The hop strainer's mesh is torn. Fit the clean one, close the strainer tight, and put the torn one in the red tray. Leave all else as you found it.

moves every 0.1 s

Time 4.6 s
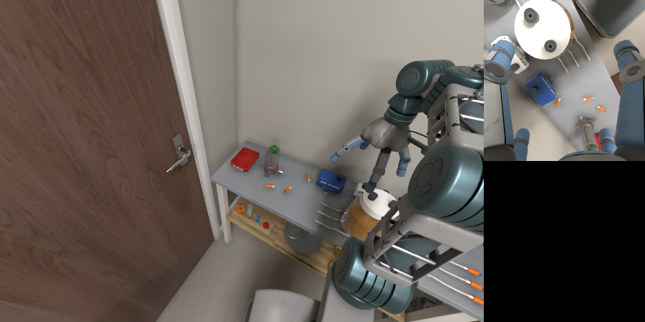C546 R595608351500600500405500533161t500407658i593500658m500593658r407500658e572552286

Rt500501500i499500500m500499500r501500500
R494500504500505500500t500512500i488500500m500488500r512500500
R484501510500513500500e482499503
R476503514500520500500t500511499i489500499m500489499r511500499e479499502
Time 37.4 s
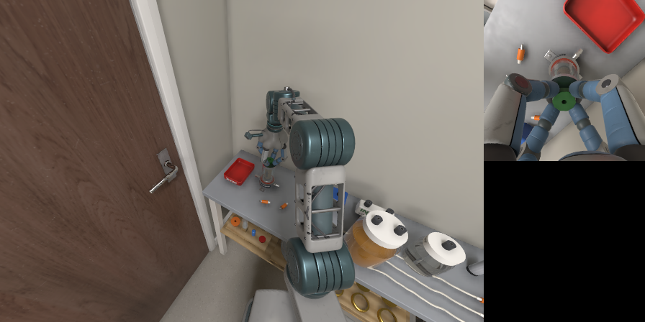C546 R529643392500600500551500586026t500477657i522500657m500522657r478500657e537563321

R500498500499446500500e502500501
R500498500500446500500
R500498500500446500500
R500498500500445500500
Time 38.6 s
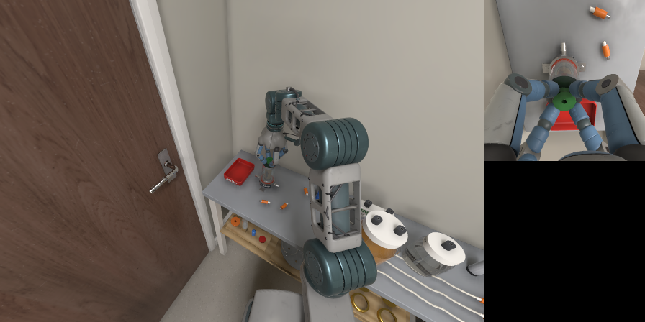C546 R529643391500600500402500480026t500477657i522500657m500522657r478500657e544564322

R501497500501446500500
R501497500501446500500
R500497500500446500500
R500497500500446500500
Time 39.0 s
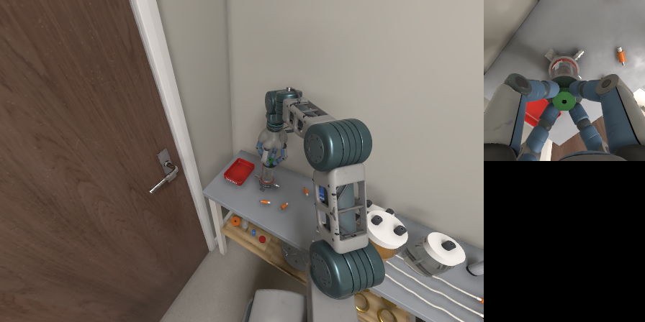C546 R529643391500600500446500416026t500477657i522500657m500522657r478500657e546565323

R500497500500460500500
R500497500501481500500
hold
hold
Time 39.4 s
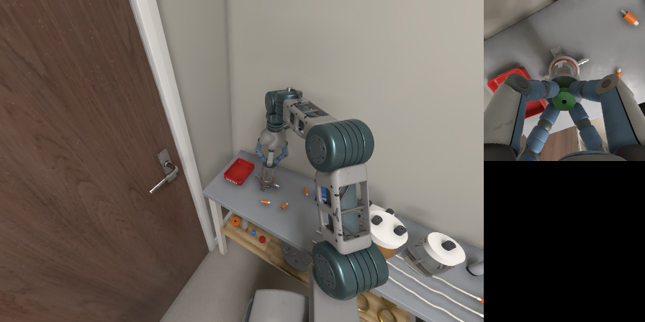C546 R529643391500600500481500402026t500477656i522500657m500522657r478500657e547565323

R500500500500500500500
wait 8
R500498500t500508496i485500493m501485493r514500493
R500497500500502500500t500502500i496500499m500496499r503500499
R500497500500506500500t500498500i502500500m500502500r498500500
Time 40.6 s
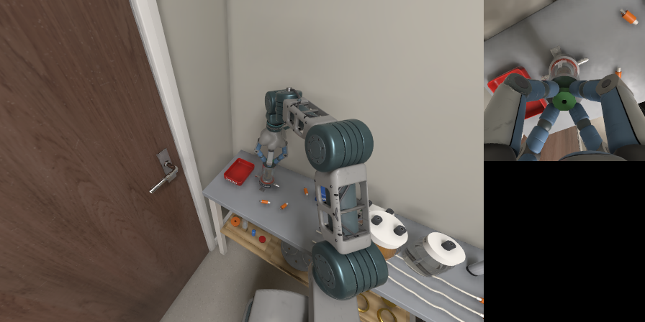C546 R529643391500600500480500402027t500477657i523500658m500523658r477500657e547565323

R500497500500513500500t500496500i504500500m500503500r496500500
R500498500500529500500t500493499i507500499m500508499r494500499
R501500500500545500500t500493500i508500499m500508499r493500500
R501501500500552500500t500496501i505500500m500506500
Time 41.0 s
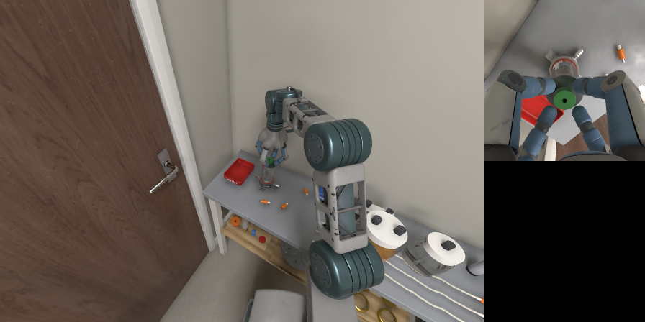C546 R529643392500600500435500424042t500469657i530500657m500530657r471500657e546565323

R500501500500553500500r497500501
R500500500500553500500
R500500500500553500500
R500500500500553500500
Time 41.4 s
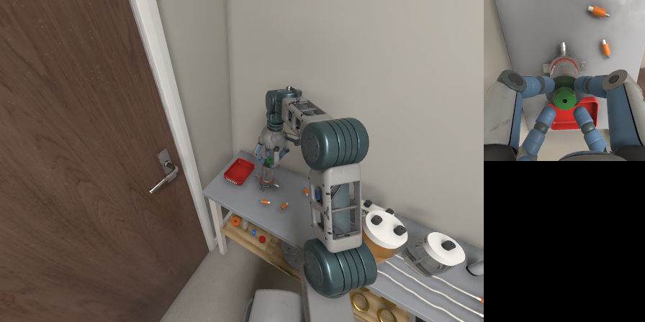C546 R529643392500600500400500493044t500469658i532500657m500532658r468500657e544564322

R500500500500553500500
R500501500500553500500
R500501499500553500500
R500500499500553500500
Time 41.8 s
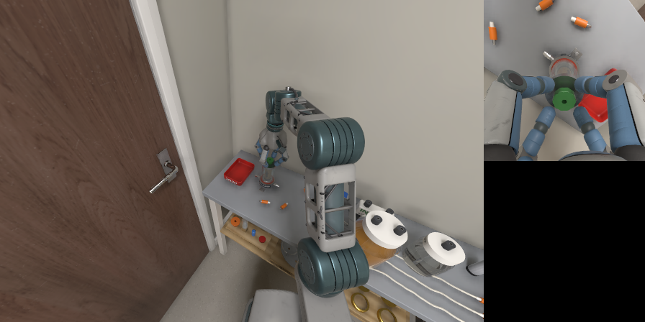C546 R529643392500600500418500558044t500469658i532500657m500532658r468500658e542563322

R500500500500553500500
R500500500500554500500
R500500500500554500500
R500500500500553500500
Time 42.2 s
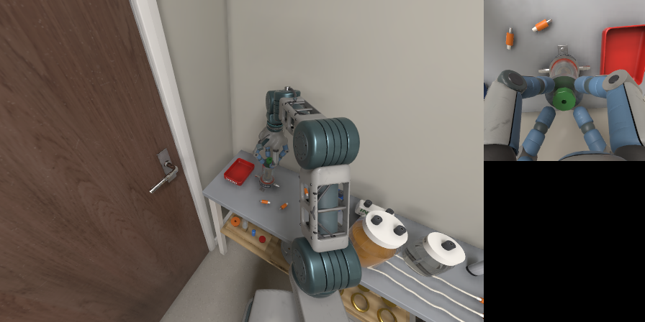C546 R529643392500600500494500600044t500469658i532500657m500532658r468500658e539563322

R501500500500549500500
R501500500500531500500
R500500500
R500500500500502500500
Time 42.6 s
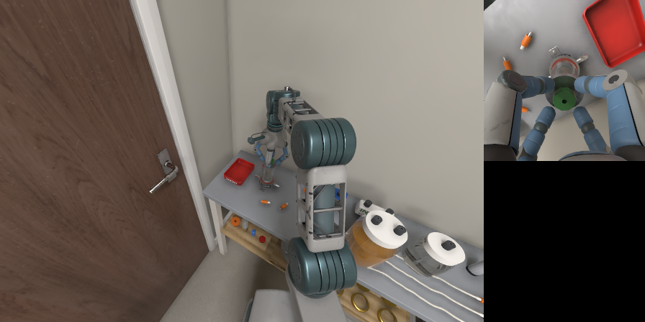C546 R529643392500600500531500595044t500469658i532500657m500532658r468500658e538563322

hold
hold
Rt500505500i495500500m500495500r505500500
hold
Rt500505500i495500500m500495500r505500500
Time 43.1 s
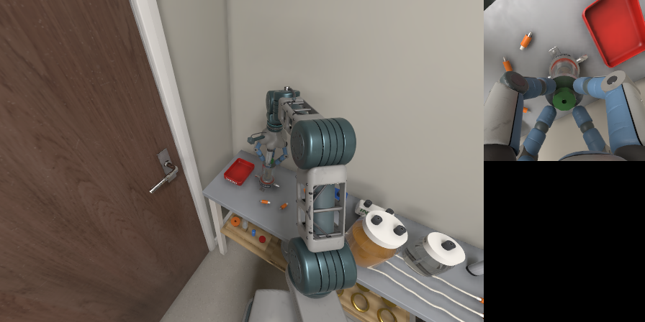C546 R529643392500600500532500595038t500472658i529500658m500529658r471500658e538563322

Rt500505500i495500500m500495500r505500500
Rt500505500i495500500m500495500r505500500
Rt500505500i495500500m500495500r505500500
Rt500500499i495500500m500495500r505500500
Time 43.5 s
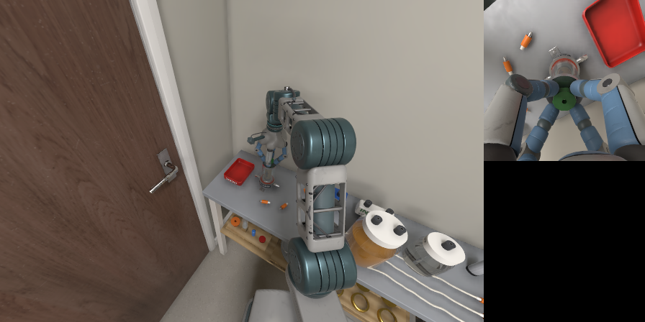C546 R529643392500600500532500595029t500476658i524500658m500524658r476500658e538563322

Rt500504498i495500498m500495498r505500498
Rt500510495i487500493m500487493r513500493
Rt500516493i479500489m500479489r521500489
R500500500500496500500t500516493i477500488m500478488r522500488
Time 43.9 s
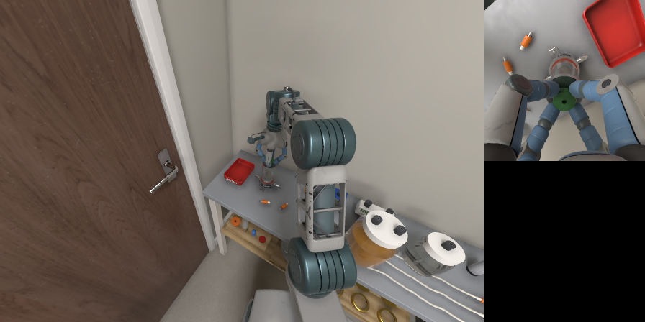C546 R529643392500600500531500595025t500478657i522500657m500522657r478500657e538563322

R500499500500476500500
R500499500500456500500t500515493
R500499500500446500500i479500489
R500499500500444500500
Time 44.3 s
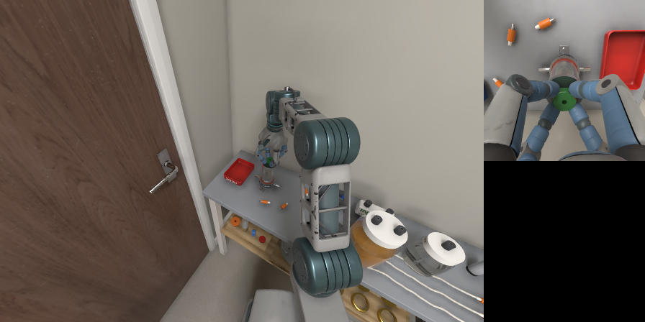C546 R529643392500600500468500595025t500478657i522500657m500522657r478500657e539563322

R500499500500443500500
R500498500500443500500
R500498500500444500500
R500498500500444500500
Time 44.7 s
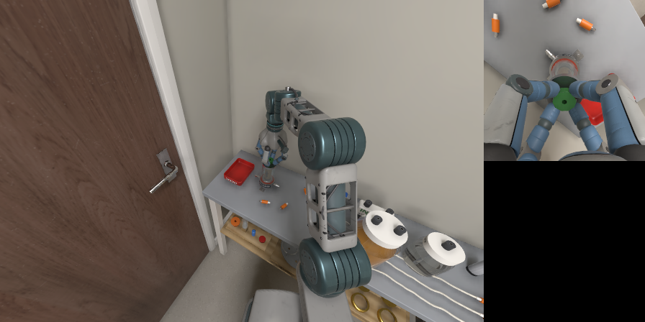C546 R529643391500600500413500549025t500478657i522500657m500522657r478500657e542563322

R500498500500443500500
R500498500500443500500
R500498500500444500500
R500498500500444500500
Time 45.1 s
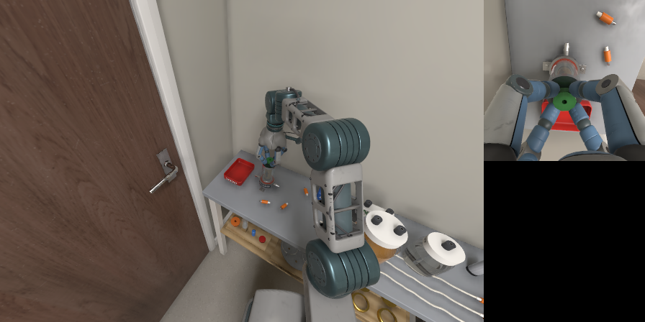C546 R529643391500600500409500459025t500478657i522500657m500522657r478500657e545564322

R500497500500444500500
R500497500500443500500
R500498499500443500500
R501501499500448500500
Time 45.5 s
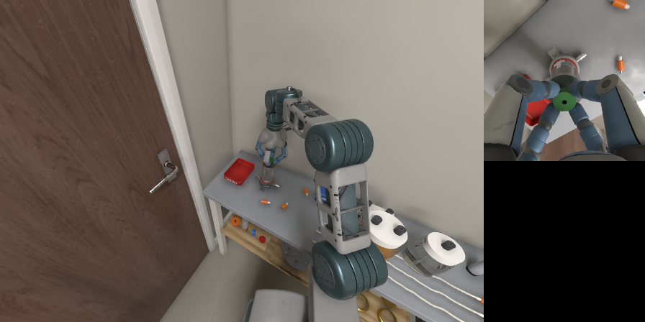C546 R528642392500600500460500408025t500478657i522500657m500522657r478500657e547565323

R501500500500467500500
R500500500
hold
hold
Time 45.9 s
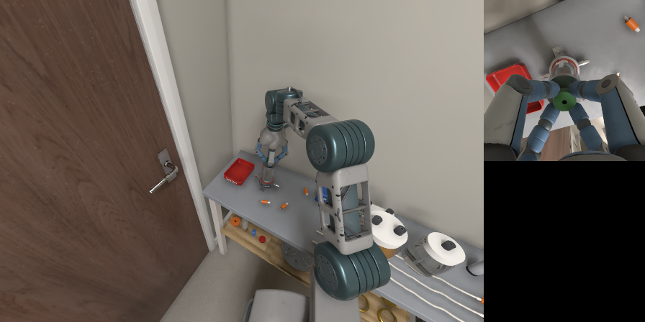C546 R529642392500600500488500401025t500478657i522500657m500522657r478500657e547566323

R500491500500500500500
R501482500500502500500
R505479497500513500500
R510482495500526500500
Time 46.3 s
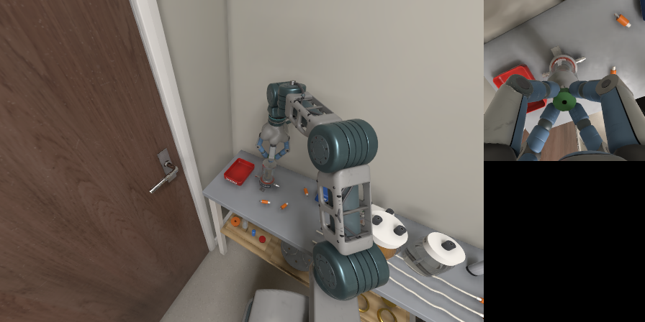C546 R530636391500600500476500403025t500478657i522500657m500522657r478500657e548564321

R515488492500538500500
R517495491500547500500
R519499491500551500500
R519501490500551500500t500514493i478499488r522499488
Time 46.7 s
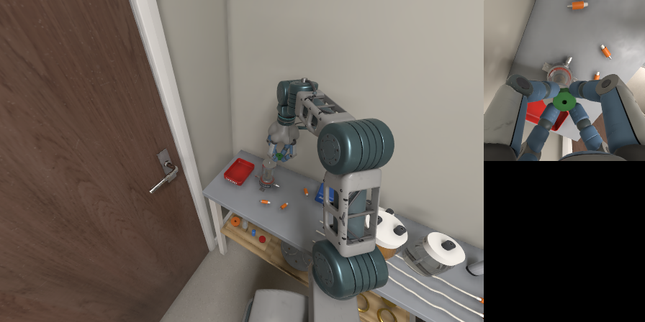C546 R538634387500600500419501441025t500478657i522500657m500522657r478500657e551561317

R519501490500551500500
R519502490500551500500
R519503490500551500500
R519505491500551500500
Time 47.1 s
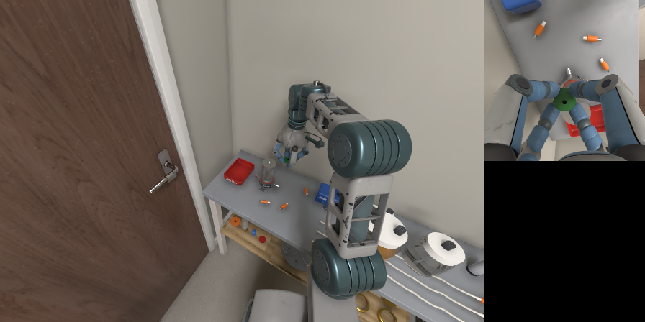C546 R546635383500600501401500512025t500478657i522500657m500522657r478500657e553558312

R518508491500551501500
R517514491500550500500e499497495
R516525492499550500500e497499499
R513538493499547500500
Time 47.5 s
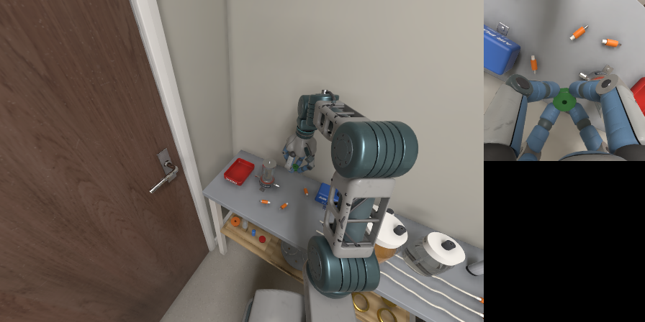C546 R553643379500600500435500576025t500478657i522500657m500522657r478500657e554557310

R509552496500537500500
R504561498500526500500
R500559500500519500500
R499551500501515500500
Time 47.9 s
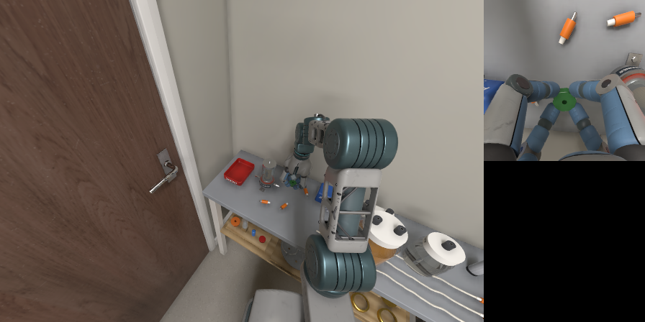C546 R554668379500600499468501595025t500478657i522500657m500522657r478500657e553561318

R500536500501510500500
R500524500501505500500
R500514500501502500500
R500509500
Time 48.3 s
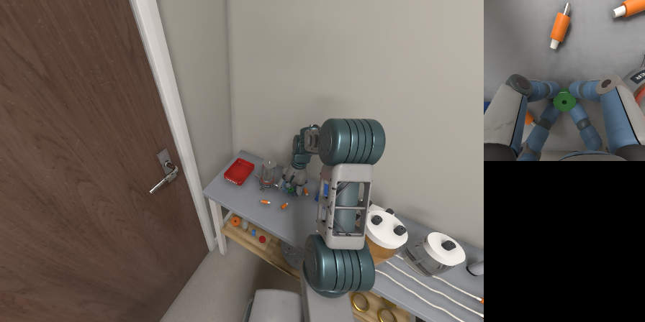C546 R554677379500600500476500597025t500478657i522500657m500522657r478500657e553564324

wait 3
Rt500510496i483499492m500483492r517499492
Rt500504499i494500498m500494498r506500498
Rt500499500i501500500m500501500r499500500
Rt500497500i503500500m500503500r497500500
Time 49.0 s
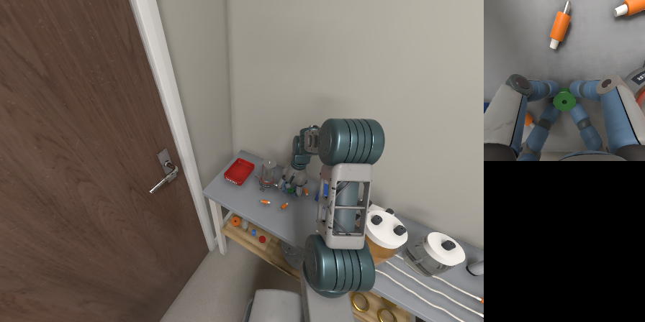C546 R554678379500600501476499597028t500477658i524500658m500524658r476500658e553565325

Rt500495499i505500499m500505499r495500499
Rt500483499i517500499m500517499r483500499
Rt500479500i521500500m500521500r479500500
Rm500517500
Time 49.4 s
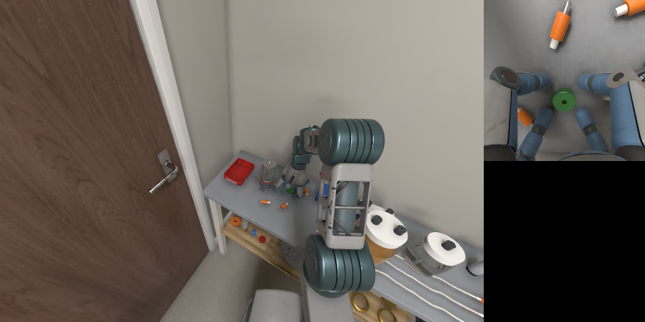C546 R554678379500600500476499597062t500459657i540500657m500540657r460500657e553565325

Ri509500500
Rt500498500i503500500m500503500r497500500
R500498500
R500489499
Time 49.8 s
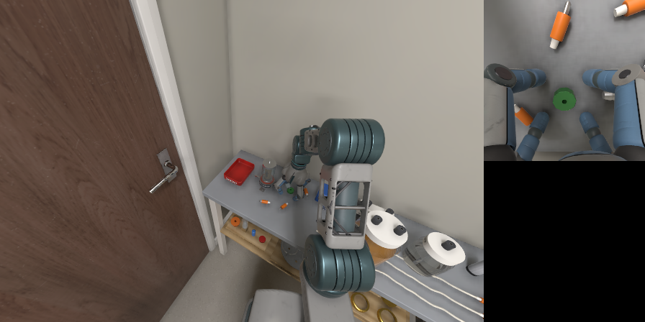C546 R554677379500600500476500597072t500454657i545500657m500545657r455500657e553565324

R500479499
R500466500
R500456501
R500450500
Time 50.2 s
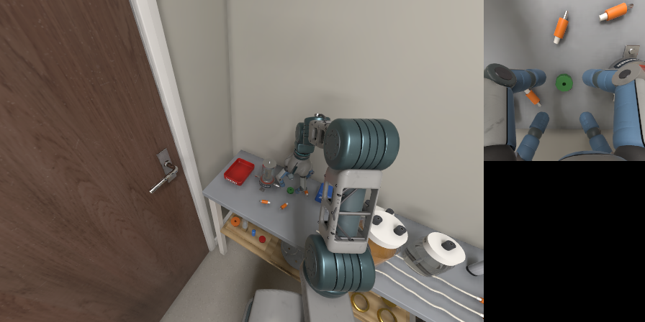C546 R554664379500600501476499597072t500454657i545500657m500545657r455500657e553560317

R499448500
R496448502499500500500
R490451505
R477464512
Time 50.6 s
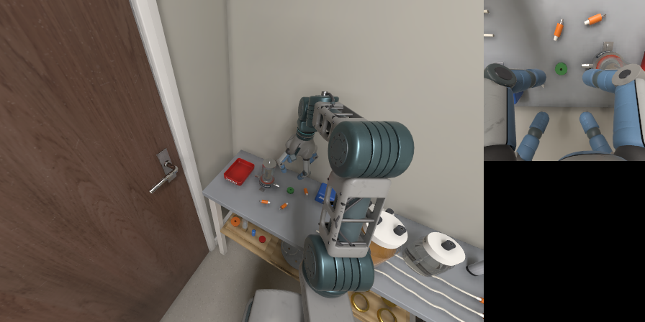C546 R552642379500600500476499597072t500454657i545500657m500545657r455500657e552557310

R464478519
R457492522
R458501521
R467504517
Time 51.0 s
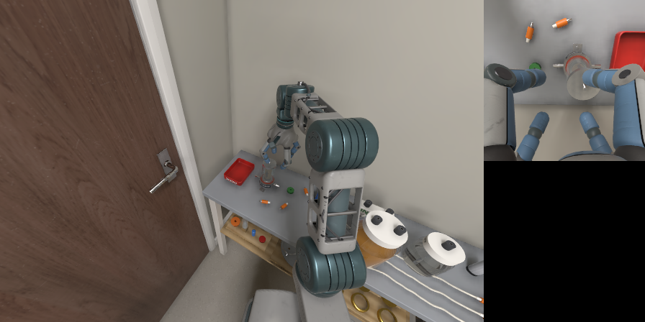C546 R534637389500600500476500597072t500454657i545500657m500545657r455500657e544560317

R477503512
R486502507
R492501504
hold
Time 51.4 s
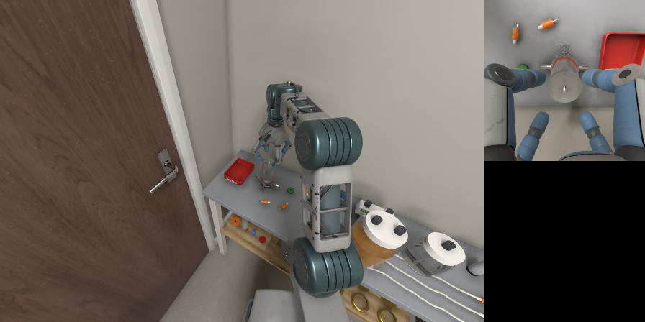C546 R529638392500600500476500597072t500454657i545500657m500545657r455500657e540562321

hold
hold
hold
R500507500
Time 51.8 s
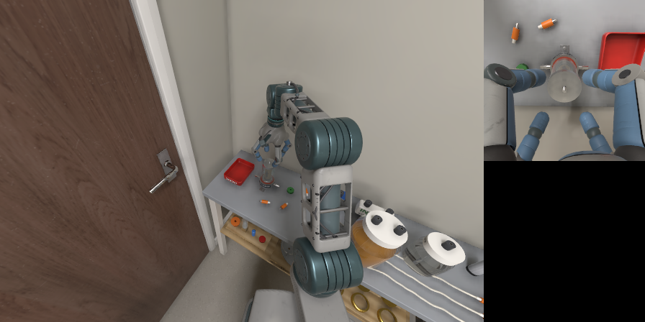C546 R529638391500600500476500597072t500454657i545500657m500545657r455500657e540562321

R500515500
R500519500
R501519499
R501516499
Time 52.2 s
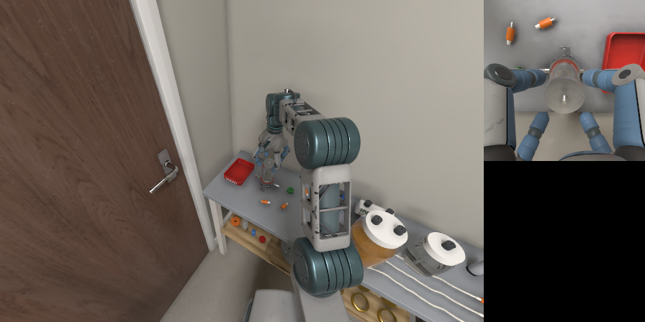C546 R529645391500600500476500597072t500454657i545500657m500545657r455500657e540563322

R500513500
R500509500
R500506500
hold
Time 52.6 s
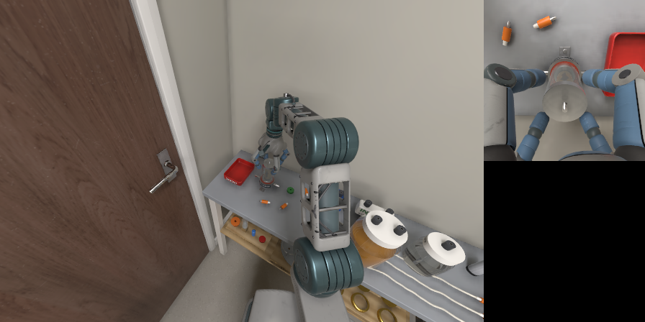C546 R529650391500600500476500597072t500454657i545500657m500545657r455500657e540564323

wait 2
Rt500504500i495500500m500495500r505500500
hold
Rt500504500
Rt500504500i495500500m500495500r505500500
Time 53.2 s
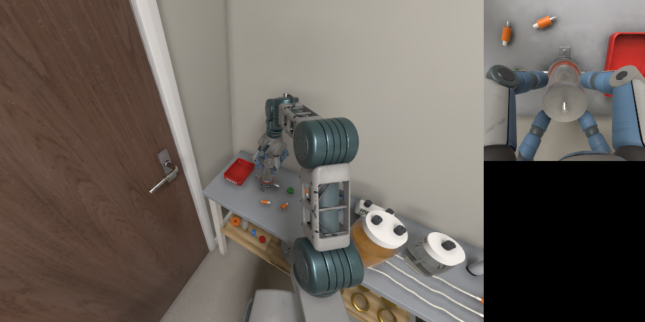C546 R529650391500600500476500597063t500458657i541500657m500541657r459500657e540564323

Rt500504500i496500500m500496500r505500500
Rt500504500i496500500m500496500
Rt500504500i496500500m500496500r504500500
Rt500504500i501500500m500501500r499500500
Rt500500501i499500500m500499500r501500500
Rt500506498i488500496m500488496r512500496
Rt500513495i477500492m500477492r522500492
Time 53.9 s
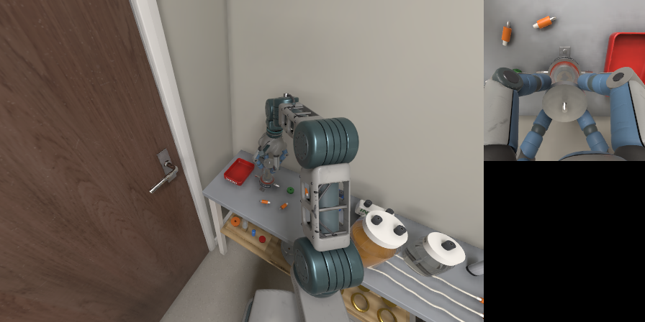C546 R529650391500600500476500597055t500463658i537500657m500537657r463500657e540564323

Rt500518493i472500488m500471488r528500488
R500495500
R500487500t500516494
R500476500
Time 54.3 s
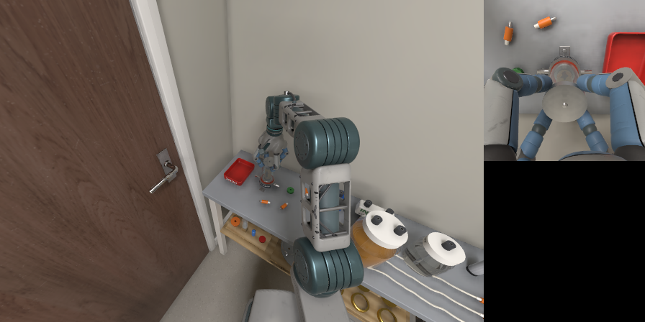C546 R529647391500600500476500597052t500465657i536500657m500536657r465500657e540564322

R500464500
R500455500
R500449500
R495449496
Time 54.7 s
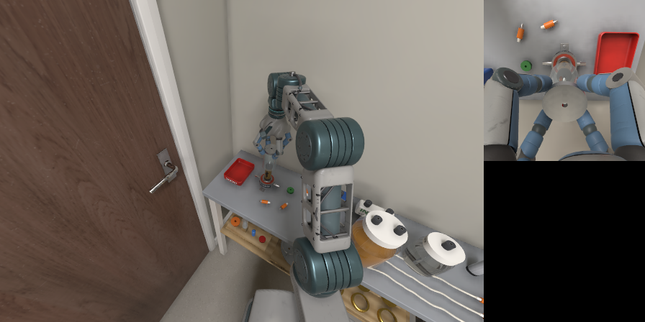C546 R529627391500600500476500597052t500465657i536500657m500536657r465500657e540562320

R487455489
R475469481
R464487473e480489477
R459503468e480488472
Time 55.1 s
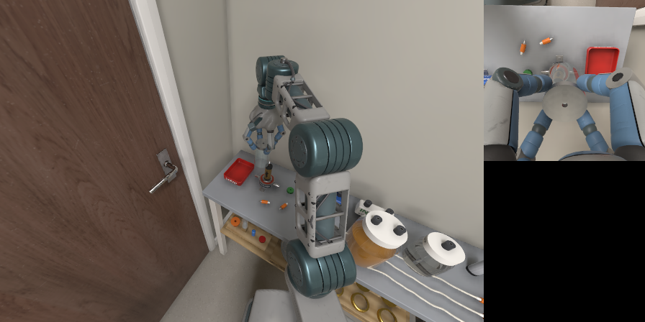C546 R519616384500600500476500597052t500465657i536500657m500536657r465500657e535559314

R458512467e484490473
R466524472e489493480
R476538481
R486548490
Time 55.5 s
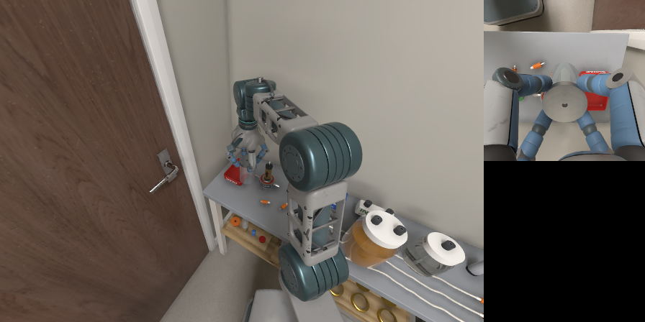C546 R504630372500600500476500597052t500465657i536500657m500536657r465500657e530556305

R496552496
R500552499
R501549500
R501539500
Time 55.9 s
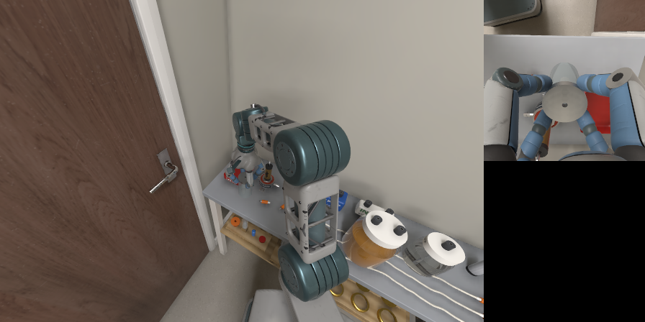C546 R503651371500600500476500597052t500465657i536500657m500536657r465500657e528557309

R501527500
R501516500
R500510500
R500505500
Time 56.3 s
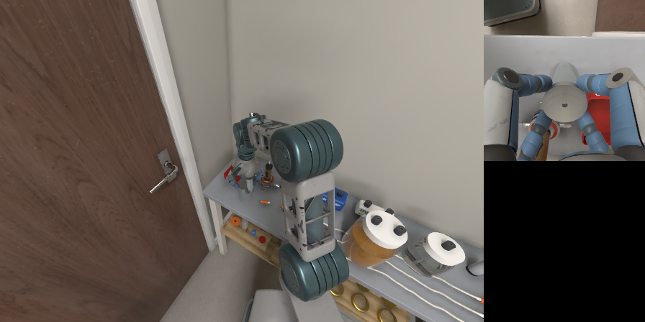C546 R503658371500600500476500597052t500465657i536500657m500536657r465500657e527559312

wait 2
Rt500508497i486500495m500486495r514500495
Rt500501500i500500501m500501500r499500500
Rt500498500i502500500m500502500r498500500
Rt500496500i504500500m500504500r496500500
Rt500494500i506500499m500505500r494500500
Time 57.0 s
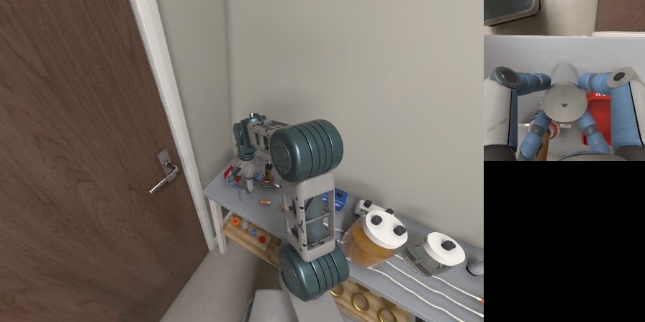C546 R503658371500600500476500597059t500462657i539500657m500539657r461500657e527559312

Rt500493500i506500500m500505500r494500500
Rt500496500i504500500r496500500
hold
R500495500
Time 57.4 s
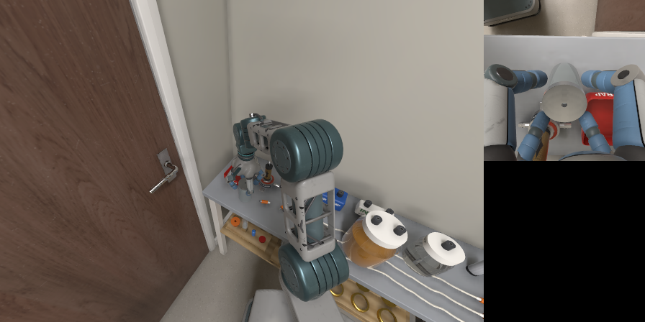C546 R503658371500600500476500597068t500457657i543500657m500543657r457500657e527559312

R500486500
R501474500
R501464500
R507459505
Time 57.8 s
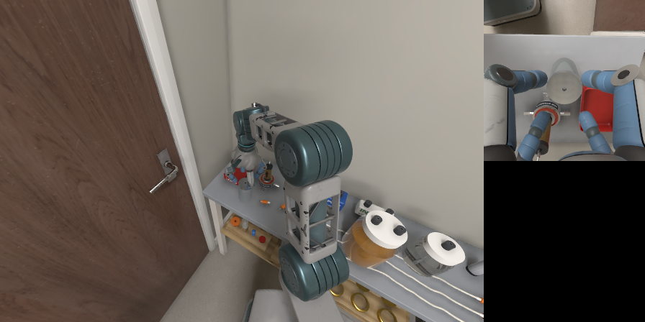C546 R503648372500600500476500597068t500457657i543500657m500543657r457500657e528557309

R517462513
R527473521
R535489527
R538500530
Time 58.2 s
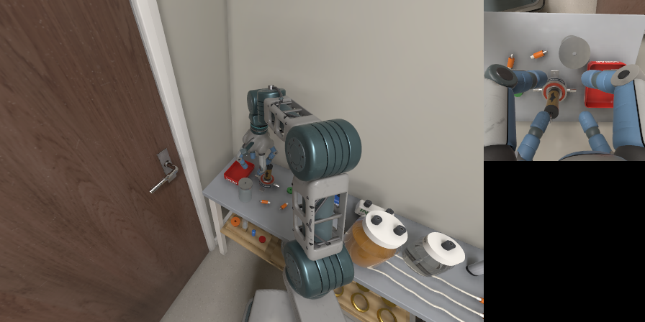C546 R516637381500600500476500597068t500457657i543500657m500543657r457500657e533558311

R537504529
R530503524
R521502517
R514502511
